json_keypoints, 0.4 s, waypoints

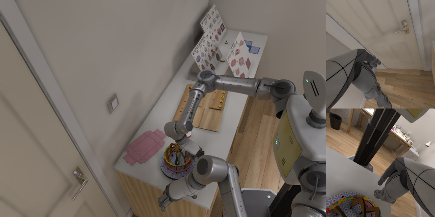R 505 -88 164, 1 -2 -100, -90 44 -2, 6, tips 16 35 134, 17 67 135, 7 47 80, -11 44 71. L 569 250 414, 0 0 -100, -96 -29 0, 104, tips 9 10 133, 25 -112 135, 6 -113 135, -11 -113 131. Base. Camera 531 625 1310, 11 -68 -73, -99 -8 -7
{"right": {"points": [504.1, -86.0, 283.8, 516.8, -94.1, 164.0, 493.4, -82.7, 163.6], "thumb": [15.9, 34.6, 134.0], "index": [17.0, 66.7, 135.2], "middle": [6.6, 47.1, 79.7], "ring": [-10.7, 43.6, 71.1]}, "left": {"points": [569.4, 250.5, 533.9, 510.0, 231.8, 414.1, 628.2, 268.1, 413.7], "thumb": [8.8, 9.9, 133.1], "index": [24.9, -112.4, 134.9], "middle": [6.5, -112.6, 135.3], "ring": [-11.3, -113.2, 131.3]}, "base": [0.0, 0.0, 0.000]}

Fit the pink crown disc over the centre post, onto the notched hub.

{"right": {"points": [495.6, -82.2, 362.0, 507.8, -90.2, 242.2, 484.4, -78.8, 241.9], "thumb": [16.1, 34.6, 134.0], "index": [16.9, 66.5, 135.1], "middle": [6.3, 47.4, 79.7], "ring": [-10.6, 43.6, 71.2]}, "left": {"points": [569.2, 250.5, 534.0, 509.8, 231.9, 414.2, 628.0, 268.3, 413.8]}, "base": [-0.2, 0.1, 0.000]}
